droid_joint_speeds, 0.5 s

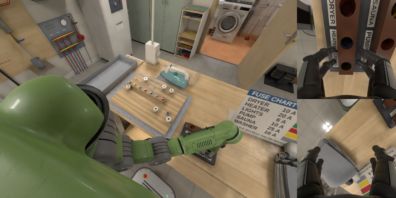R joints 29 -7 89 33 114 156 30, 468 -414 205, 0 1 -100, 58 81 1, 126, tips 18 -74 147, 18 74 147, -18 74 147, -18 -74 147. L joints -40 8 37 59 132 131 1, 443 -109 39, 0 1 -100, 99 14 0, 55, tips 19 35 146, 18 -36 146, -18 -35 146, -18 35 147. Torso joints 811. Base. Head 37 53. Camera 93 42 764, 48 37 -80, 60 -80 0

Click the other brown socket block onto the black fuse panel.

[0.00, 0.01, -0.01, 0.00, 0.00, 0.00, 0.00, 0.00, 0.000, 0.000, 0.000, 0.000, 0.000, 0.000, 0.000, 0.000, 0.000, 0.000, 0.000, 0.000, 0.11, -0.21, 0.12, 0.15, -0.03, 0.08, -0.16, 0.56, 0.000, 0.000, 0.000, 0.000, 0.000, 0.000, 0.000, 0.000, 0.000, 0.000, 0.000, 0.000, 0.000, 0.000, 0.000, 0.000, 0.00, 0.00]
